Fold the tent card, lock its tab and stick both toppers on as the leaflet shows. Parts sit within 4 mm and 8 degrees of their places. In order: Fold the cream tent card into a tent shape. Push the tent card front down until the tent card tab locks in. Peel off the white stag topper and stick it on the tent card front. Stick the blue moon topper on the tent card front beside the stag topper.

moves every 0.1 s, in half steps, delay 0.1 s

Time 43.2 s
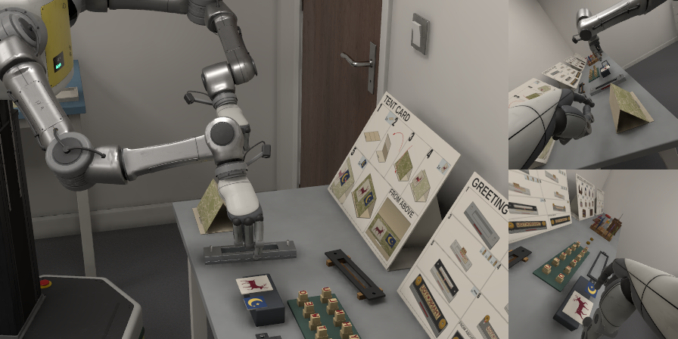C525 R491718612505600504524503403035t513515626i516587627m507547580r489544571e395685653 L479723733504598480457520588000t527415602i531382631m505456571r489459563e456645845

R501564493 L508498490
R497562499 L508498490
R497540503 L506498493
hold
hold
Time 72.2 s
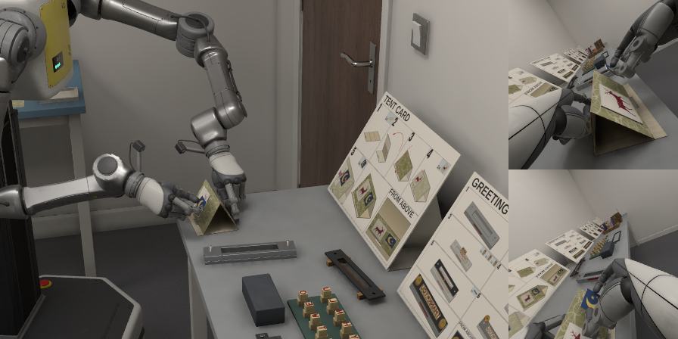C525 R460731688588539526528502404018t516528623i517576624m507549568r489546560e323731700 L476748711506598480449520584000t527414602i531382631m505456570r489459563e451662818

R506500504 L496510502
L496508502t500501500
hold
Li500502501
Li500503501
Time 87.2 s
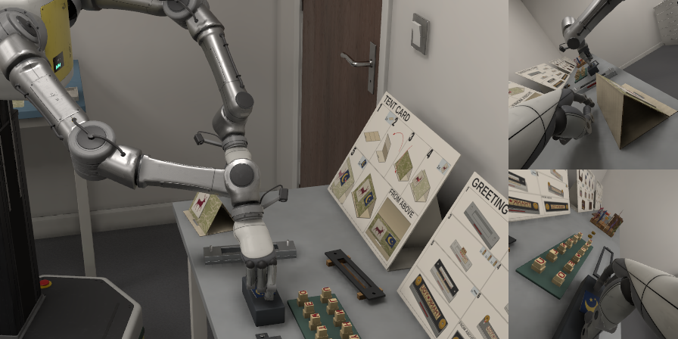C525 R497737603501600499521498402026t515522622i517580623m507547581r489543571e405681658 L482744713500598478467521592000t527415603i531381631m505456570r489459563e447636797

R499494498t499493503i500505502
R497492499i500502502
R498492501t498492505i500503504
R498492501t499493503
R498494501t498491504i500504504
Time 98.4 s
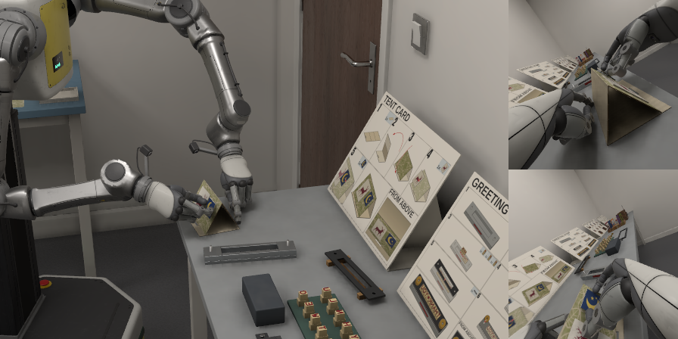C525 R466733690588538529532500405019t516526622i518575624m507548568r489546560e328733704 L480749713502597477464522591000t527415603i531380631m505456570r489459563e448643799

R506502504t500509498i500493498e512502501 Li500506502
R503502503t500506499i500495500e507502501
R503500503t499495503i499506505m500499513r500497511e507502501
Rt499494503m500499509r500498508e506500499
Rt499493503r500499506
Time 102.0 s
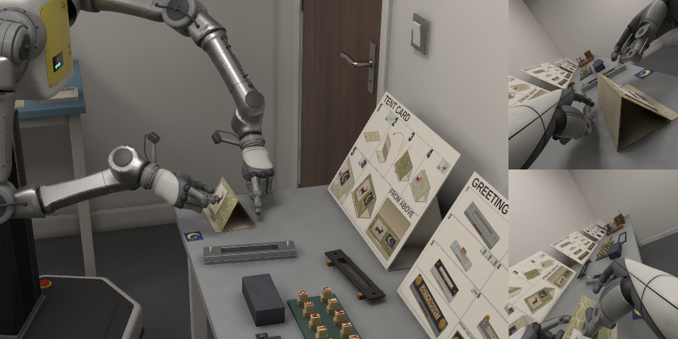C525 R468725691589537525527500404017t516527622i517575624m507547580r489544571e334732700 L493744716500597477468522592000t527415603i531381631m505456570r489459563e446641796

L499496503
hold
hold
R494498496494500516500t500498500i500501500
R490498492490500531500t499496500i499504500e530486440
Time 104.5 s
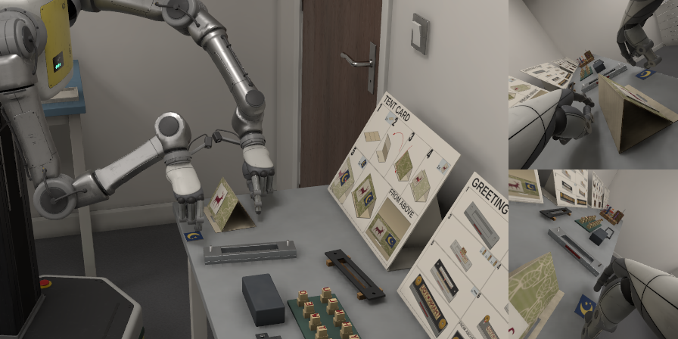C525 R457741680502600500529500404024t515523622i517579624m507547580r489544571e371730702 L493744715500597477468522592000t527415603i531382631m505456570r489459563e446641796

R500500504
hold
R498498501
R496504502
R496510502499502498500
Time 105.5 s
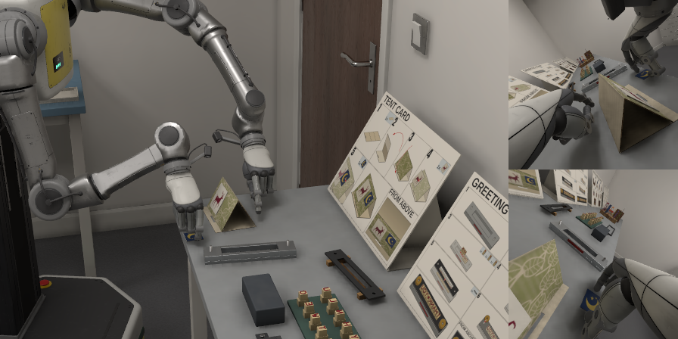C525 R457746680503600500528499404024t515523622i517579624m507547580r489544571e367731703 L493744716500597477468522592000t527415603i531382631m505456570r489459563e446641796

R498502501
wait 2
R498502501
R498506501501500497500t500502500i500498500
Rt501506500i501495500
Rt501509500i501492500
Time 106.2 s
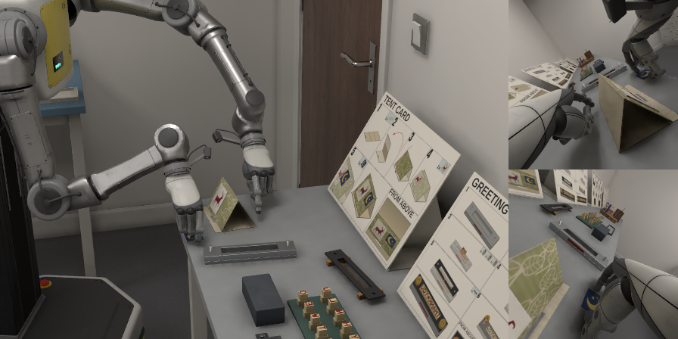C525 R457747680504600500528499404023t515523622i517578623m507547580r489544571e367732704 L493744716500597477468522592000t527415603i531382631m505456570r489459563e446641796

Rt502511500i501489500
Rt500501500i500499500
Rt500503499i500497499m500500498r500500498
Rt500504499i501496498m500500496r500500497
Rt500505499i501495499r500500497
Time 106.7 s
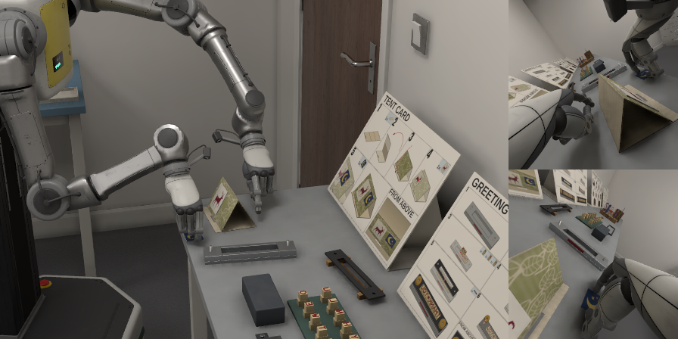C525 R457747680505600500528499404018t516526622i517575623m507547579r489544570e366732704 L493744716500597477468522592000t527415603i531382631m505456570r489459563e446641796

Rm500500497r500500497
Rm500500497r500500497
hold
Rm500500497r500501497
hold
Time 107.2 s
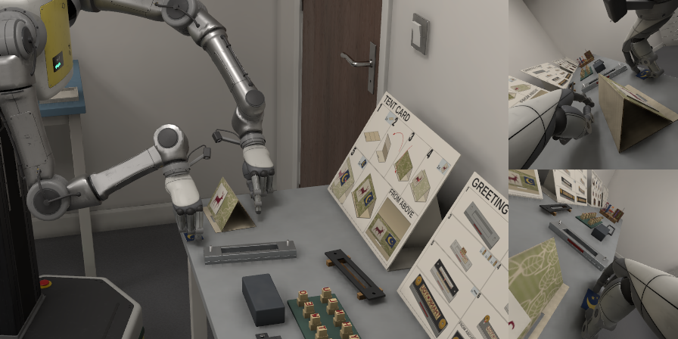C525 R457747680505600500528499404018t516526622i517575623m507547574r489544566e366732704 L493744716500597477468522592000t527415603i531382631m505456570r489459563e446641796

Rt501506499i501494498m500500497r500501497
Rt501510498i502490497m500501498r500501498
Rt501511498i502489497m500501498r500501498
R499500503t501511498m500501498r500501498
R499496503t501511498m500501498
R504490505t501511498r500501499
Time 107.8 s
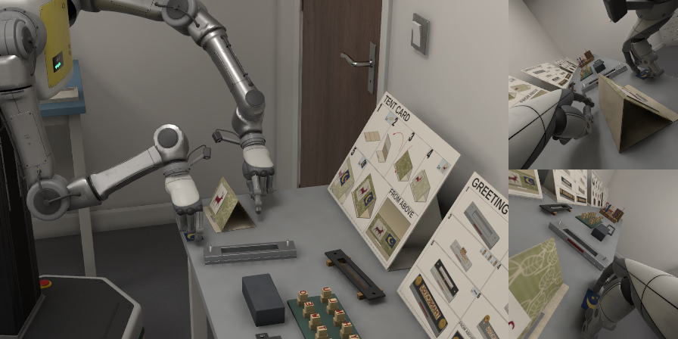C525 R457747680504600500528499404019t516527622i518575623m507548570r489546561e366732704 L493744716500597477468522592000t527415603i531382631m505456570r489459563e446641796

R509488505
R506490504
R501494502
hold
hold
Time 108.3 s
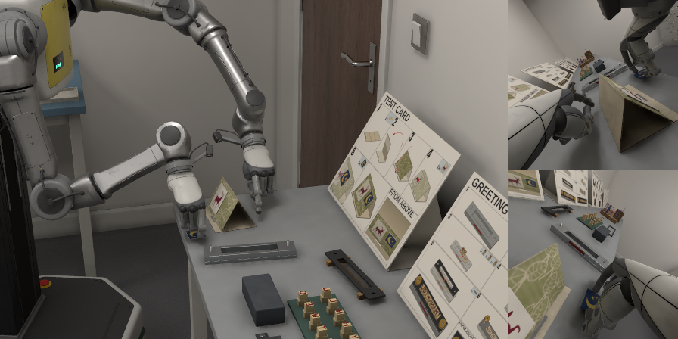C525 R458745680504600500528499404019t516527623i518575624m507549568r489547560e368731704 L493744716500597477468522592000t527415603i531382631m505456570r489459563e446641796

R503494503t501513496i501487495m500500499
R509492505t501514496i501486495
R509490505t502515496i502485495
R506488504t502515496e515494493
R503486503t502515496
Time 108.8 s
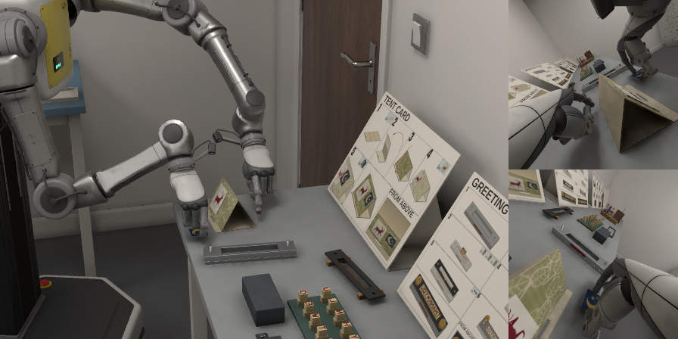C525 R460744681504600500528499404019t516527623i517575624m507549567r489547560e370731704 L493744716500597477468522592000t527415603i531382631m505456570r489459563e446641796

R501486502t501515495
hold
hold
hold
R499474503
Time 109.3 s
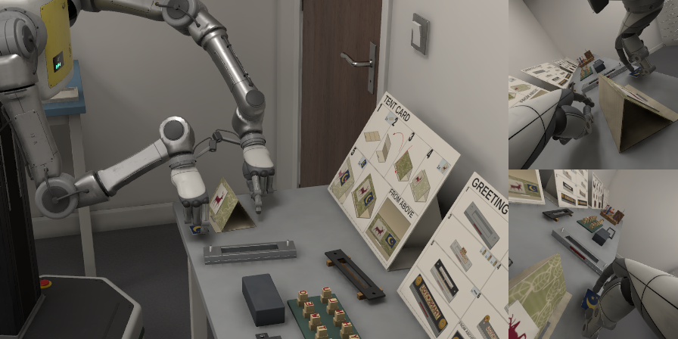C525 R460742681504600500528499404019t516527622i518575624m507549567r489547560e371730703 L493744716500597477468522592000t527415603i531382631m505456570r489459563e446641796

R499452503
R501446506502500495500
R500458509505502487500
R500472511507500477500
R498484510509500467500e463512506
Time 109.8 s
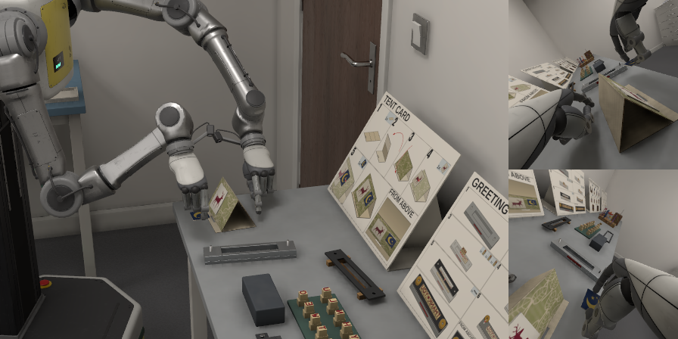C525 R461733682511599503528500404019t516527622i518575624m507549567r489547560e375729704 L493744716500597477468522592000t527415603i531382631m505456570r489459563e446641796

R497490508510500463500e448512493
R497490508511500462500e442510482
R498490510511500462500e442508489
R499492512511500462500e440508490
R501494513511500462500e439504486
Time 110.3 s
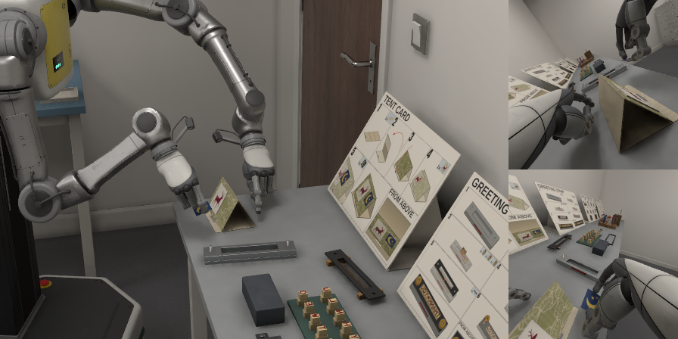C525 R462730684541590512527500404019t516527622i518575624m507549567r489547560e362732702 L493744715500597477468522592000t527415603i531382631m505456570r489459563e446641796

R501494513511500462500e438504495
R500494511511500462500e440506512
R499494512511500462500e442508522
R501494513511502462500e443502510 L495500504
R501496513511502462500e445498500 L494502507502502499500
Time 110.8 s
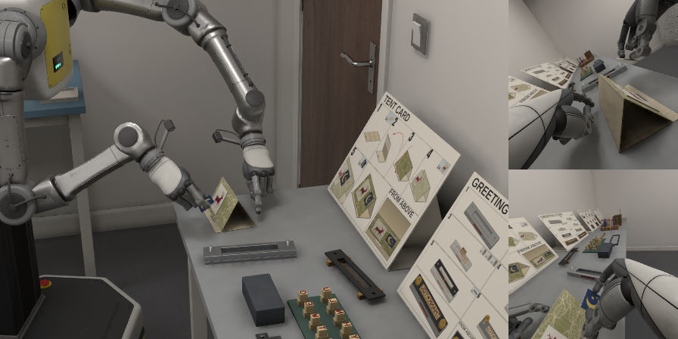C525 R464728687568570520527501404019t516527622i518575624m507549567r489547560e346734703 L493744716500597477468522592000t527415603i531382631m505456570r489459563e446641796

R501498513511500462500e449498508 L494502507
R502500510511500462500e454500514 L494504505502502499500
R504500509510500463500e461500515 L491508504
R505504511509500465500e472500515 L489516500
R513508514507500477500e492500501 L489518500
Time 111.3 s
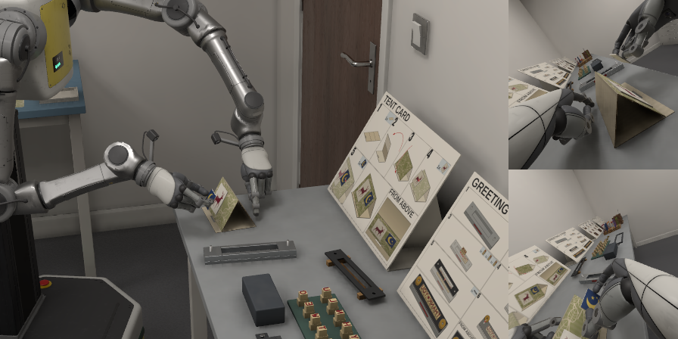C525 R466727690587543524526501404019t516527622i518575624m507549567r489547560e333733705 L492746717500598478470521593000t527415603i531382631m505456570r489459563e446641796

R522512514e512498483 L491514500e499522503
R526514515e524498476 L496512500500500500500e500520504
R525516511e525500487 L499512503
R514510507e515502495 Li500501501
Li499502501
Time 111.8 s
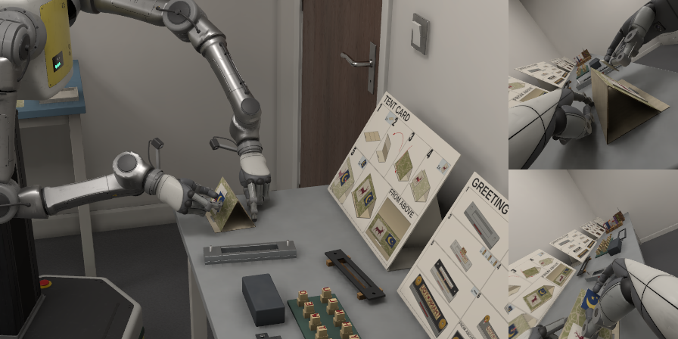C525 R472730693590536525526502404019t516527622i518575624m507549567r489547560e335733704 L491750716500597477470522593000t527415603i532380630m505456570r489459563e446645797

L496504502
Li499502502
Li499503502
hold
R503502503499500498500 Li499502501
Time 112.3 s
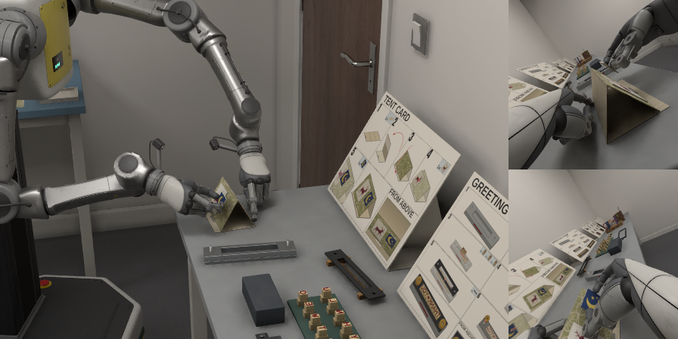C525 R472731693590536525526502404019t516527622i518575624m507549567r489547560e335733703 L491749716500597476470523593000t527415603i532380631m505456570r489459563e447646798

R509508505
R512512508497502499500
R512508508e516502502
R514506507e518500486 Li498503501
R515504504e519498478
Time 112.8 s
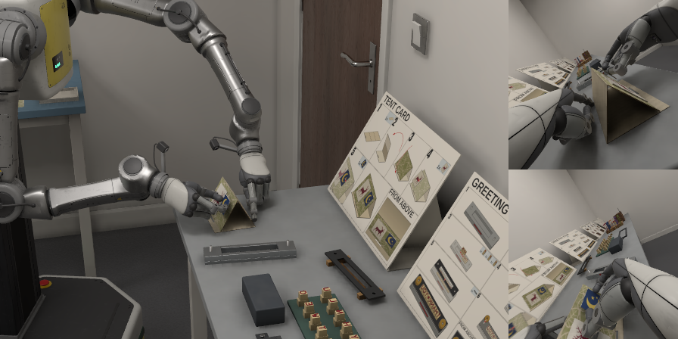C525 R474733694590535524526500403019t516527622i518575624m507549567r489547560e337734706 L491749716500597476470523593000t527415603i532380631m505456570r489459563e447646798

R513504505e516498486 Li499502500
R509502505 Li499503501
R507502506
R509504505
R509506505
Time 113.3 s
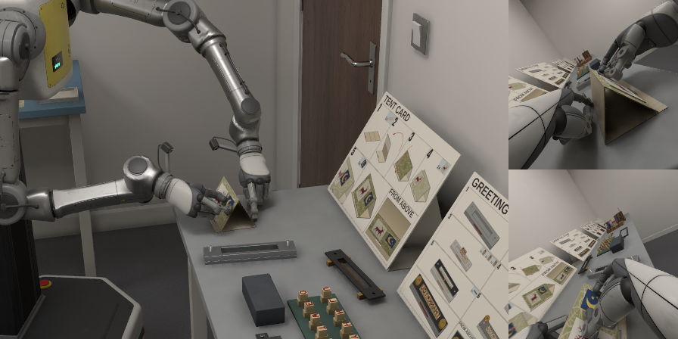C525 R477733694591535524525500403019t516527622i518576624m507549567r489547560e340734703 L491749716500597476470522593000t527415603i530380631m505456570r489459563e447646798

Li501504501
hold
Li502504501
Li502505502
Li503505502
Rt502514497i502484494
R504502505 L498500501
R502500504 L499492503i503506502
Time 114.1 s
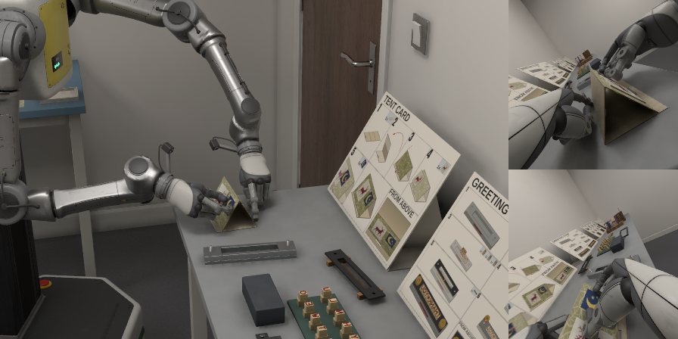C525 R477734694591535523525500403019t516527622i518576624m507549567r489547560e340734703 L491749716500597477469522592000t527415603i530380630m505456570r489459563e447646798

R496498502 L502486504
R489498500 L502480505
R484496498 L504476505
R479498496 L507476506i499498500
R483498497 L506482504i498496499
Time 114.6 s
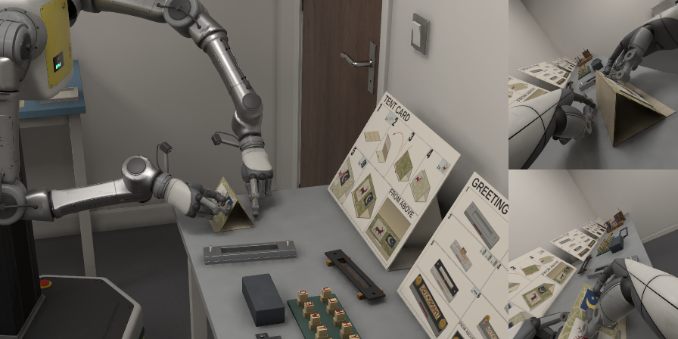C525 R475733694590536524525500403019t516527623i517575624m507549567r489547560e339734703 L492746717500598478470521593000t527415603i533386632m505456570r489459563e447642798

hold
hold
R498498501
hold
hold
Rt502511497i502488495 L499490503
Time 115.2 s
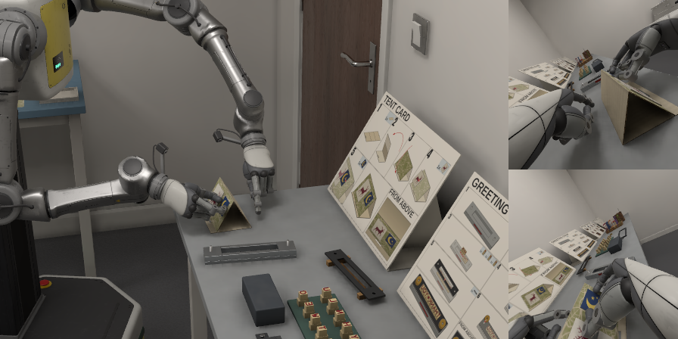C525 R474733693590536524525500403019t516527623i517575624m507549567r489547560e337733703 L493744717500598478470521593000t527415603i531382631m505456570r489459563e447641797

Rt501504499i501496499 L502484504
R497496503t500499500i500501500 L502478505
R495496502 L502474504
R487492499t500498500i500502500 L503470503
R478486495t499497500i499503500m500499504r500499503e486496484 L503468503
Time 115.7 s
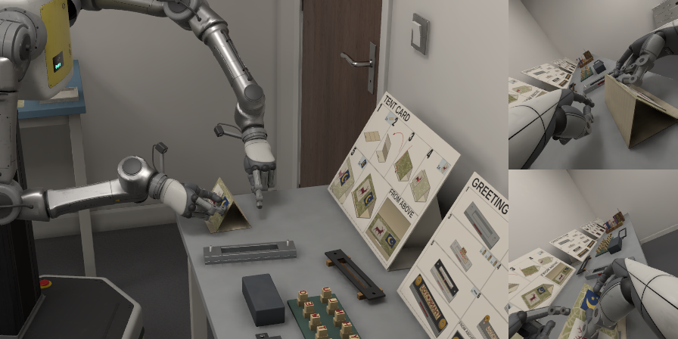C525 R473733693590536524525500403020t516526623i517576624m507549567r489547560e336733703 L494740717500598478470521593000t527415603i531382631m505456570r489459563e447637798

R468480492t499496500m500498507r500499506e478492479 L502466504
R461476491t500498500m500498508r500499506e469490481 L502464504
R453470488m500500507r500499506e462488480 L502464504
R448466486m500500505r500498504e457488478 L500460504
R442450484r500498504e456484470 L495448513
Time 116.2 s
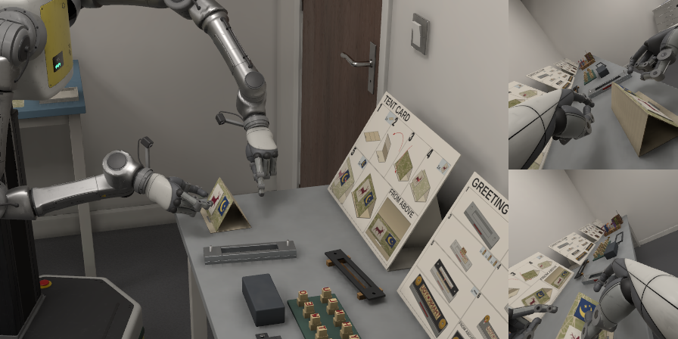C525 R464728690590536524525500403023t515523623i517579624m507547577r489545568e329731699 L495732717500598478470521593000t527415603i531382631m505456570r489459563e447630798

R441436485m500500502r500499502e458480464 L493434523
R443420486e465476456 L490424535
R449414488e477476453 L487424543
R461420491e492480458 L487436543
R473436494e502486466 L489454538
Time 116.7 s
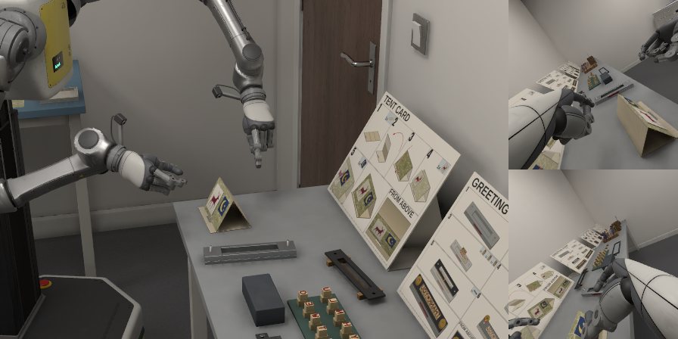C525 R450710686590536524526500403023t515523623i517579624m507547580r489543571e318726689 L493715725501598478470521593000t527415603i531382631m505456570r489459563e448613806

R486462498 L493476523
R496484500
hold
hold
hold
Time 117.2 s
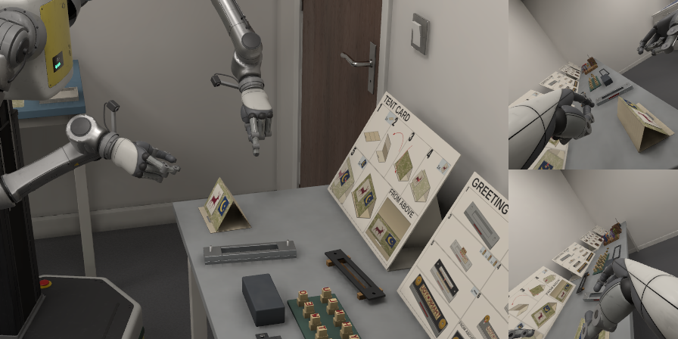C525 R448703685590536524526500403023t515523623i517579624m507547580r489543571e318724684 L492710728500598478470521593000t527415603i531382631m505456570r489459563e448607810

L497496503
hold
hold
hold
hold
hold
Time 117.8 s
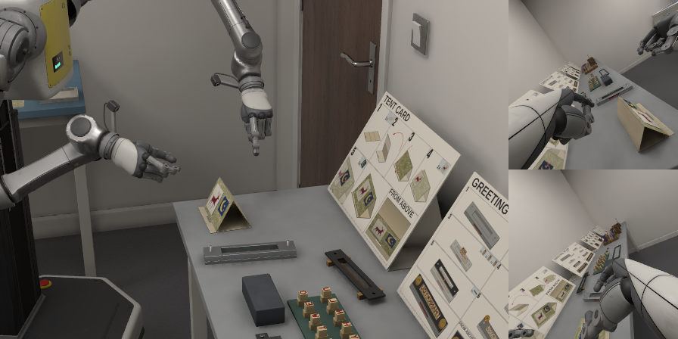C525 R448703685590536524526500403023t515523623i517579624m507547580r489543571e318724684 L492710728500598478470521593000t527415603i531382631m505456570r489459563e448606810

hold
hold
hold
hold
hold
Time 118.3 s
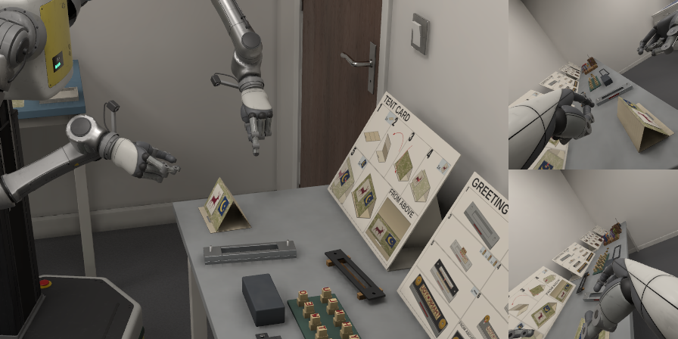C525 R448703685590536524526500403023t515523623i517579624m507547580r489543571e318724684 L492710728500598478470521593000t527415603i531382631m505456570r489459563e448606810

done
